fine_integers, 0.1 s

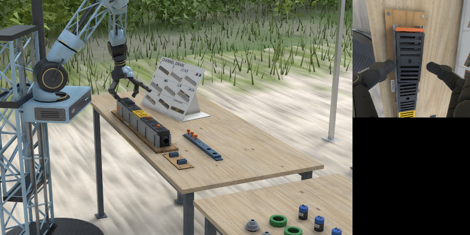R 281 511 113, 12 13 -98, 85 51 17, 62, tips 0 -44 168, 30 124 157, 0 41 171, -30 125 157. Base. Camera 989 -2410 925, -14 94 -30, 99 15 0
28050,51114,11256,15174,26886,2622,6169,0,-4376,16830,3034,12443,15729,0,4123,17106,-3034,12461,15685,0,0,0

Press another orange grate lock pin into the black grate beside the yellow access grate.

28187,51261,10503,15352,27218,1016,6179,0,-4340,16816,3034,12433,15741,0,4120,17129,-3034,12417,15729,1,0,-1
